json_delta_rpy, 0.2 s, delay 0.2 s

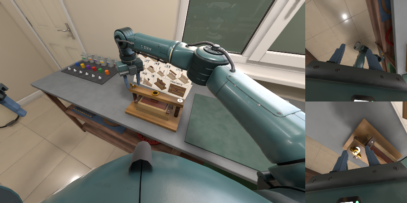R 545 60 161, 0 0 -100, 39 -92 0, 49. L 328 429 218, -1 -1 -100, 42 -91 0, 60. Base. Camera 109 -6 477, 69 -6 -72, -8 -100 0

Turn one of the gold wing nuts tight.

{"right": {"position": {"x": -0.3, "y": -0.6, "z": -0.1}, "rotation": {"roll": 0.0, "pitch": 0.0, "yaw": -24.0}, "grip": 0.00}}
